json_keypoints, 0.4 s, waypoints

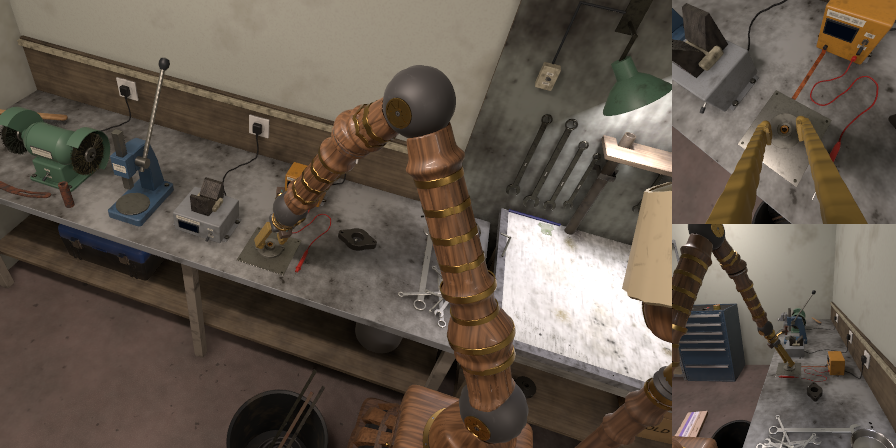R 729 -422 57, 31 -38 -87, -78 -63 0, 51. Camera 329 622 1227, 13 -71 -69, -95 -29 12
{"arm": {"points": [692.3, -376.8, 161.4, 756.8, -400.1, 56.8, 701.7, -444.9, 56.9]}}

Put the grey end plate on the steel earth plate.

{"arm": {"points": [667.8, -347.8, 226.5, 744.9, -360.9, 121.7, 664.3, -426.2, 121.9]}}
